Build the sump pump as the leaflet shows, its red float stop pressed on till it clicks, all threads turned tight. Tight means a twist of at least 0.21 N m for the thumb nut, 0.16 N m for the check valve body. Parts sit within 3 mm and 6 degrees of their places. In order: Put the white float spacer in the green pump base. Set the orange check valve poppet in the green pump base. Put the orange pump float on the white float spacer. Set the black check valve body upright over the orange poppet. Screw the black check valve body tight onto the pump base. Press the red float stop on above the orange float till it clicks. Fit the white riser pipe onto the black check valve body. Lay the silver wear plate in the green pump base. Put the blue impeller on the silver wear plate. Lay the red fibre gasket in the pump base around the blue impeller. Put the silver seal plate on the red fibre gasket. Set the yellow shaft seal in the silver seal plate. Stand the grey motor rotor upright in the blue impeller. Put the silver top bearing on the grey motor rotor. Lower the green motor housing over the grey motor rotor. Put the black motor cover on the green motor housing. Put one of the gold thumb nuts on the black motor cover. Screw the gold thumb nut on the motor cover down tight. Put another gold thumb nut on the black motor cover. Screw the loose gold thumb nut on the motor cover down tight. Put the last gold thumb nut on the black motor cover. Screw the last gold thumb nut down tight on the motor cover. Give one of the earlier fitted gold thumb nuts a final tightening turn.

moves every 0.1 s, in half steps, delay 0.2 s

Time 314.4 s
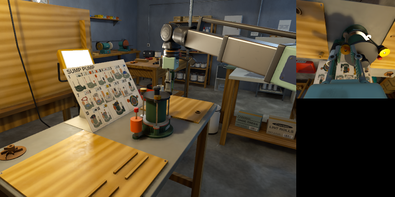C518 R524558453500600500445500416026e539505434

hold
hold
hold
R498498499500500500511
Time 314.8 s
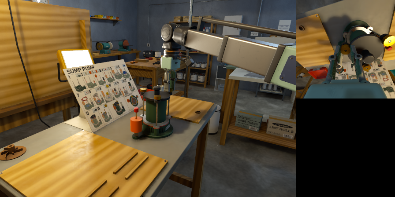C518 R524558453500600500434500425026e539505434

hold
hold
hold
R502500501500492500500
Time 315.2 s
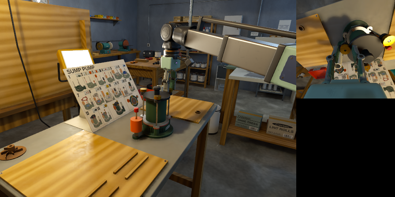C518 R524557453500600500434500425037e539505434

R502500501500452500500
R500500500500408500500
R500500500500376500500
R500500500500364500500
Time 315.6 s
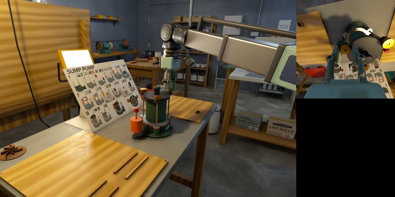C518 R524557453500600500453500412037e539505434

R500500500500360500500
R500500500500358500500
R500500500500358500500
R500500500500358500500
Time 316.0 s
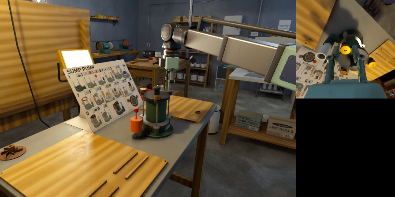C518 R524557453500600500531500405037e539505434

R500500500500358500500
R500500500500358500500
R500500500500358500500
R500500500500358500500
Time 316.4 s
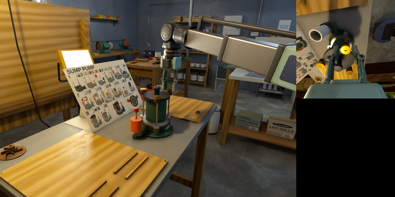C518 R524557453500600500587500450037e539505434

R500500500500358500500
R500500500500358500500
R500500500501358498500
R500500500501358498500
